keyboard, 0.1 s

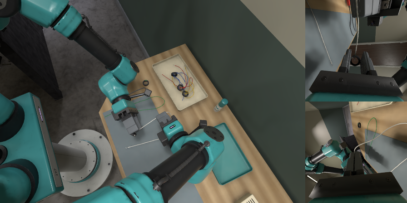R 29 556 163, -42 43 79, 25 90 -36, 1. L -68 576 129, 46 14 -88, -23 -94 -27, 28. Camera 686, -1 93 37, 100 1 0

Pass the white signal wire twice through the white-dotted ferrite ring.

R> a3 f1 s5 x1 L> x26
